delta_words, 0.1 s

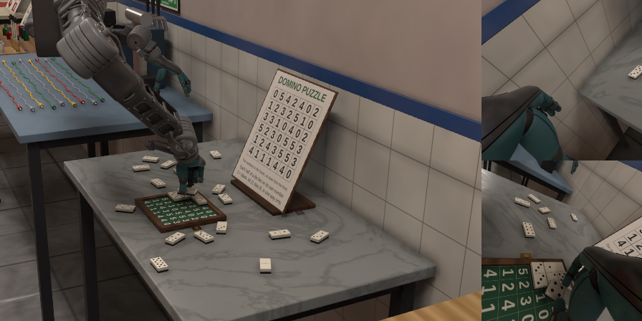R -131 708 1710, -1 100 -1, 24 1 97, 11, tips 18 28 107, 18 64 108, 7 45 63, -10 43 56. L -237 600 2364, 0 100 0, -99 0 -15, 96, tips 15 12 123, 21 -106 124, 4 -106 125, -13 -107 122. Camera 755, 1 34 94, 100 -2 0

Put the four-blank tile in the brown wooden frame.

R right 12 down 1 near 8 cw 12 close 11t500505497i501494497m500500500r500500501 L right 0 tipaway 0
